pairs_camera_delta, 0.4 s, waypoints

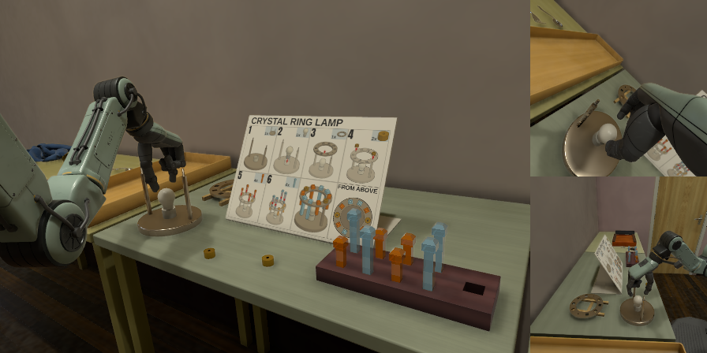R -261 10 994, 9 95 29, 41 -30 86, 32, tips 19 21 148, 20 91 150, 8 52 89, -14 48 80. Base. Camera 397, -9 -95 -29

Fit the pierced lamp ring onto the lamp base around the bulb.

position x=+0 y=+0 z=+0 grip=+41 thumb thumb_x=+0 thumb_y=-25 thumb_z=+1 index index_x=+6 index_y=+26 index_z=+1 middle middle_x=-2 middle_y=+31 middle_z=+50 ring ring_x=+0 ring_y=+0 ring_z=+0 | base forward=+0 left=+0 turn_left=+0.0
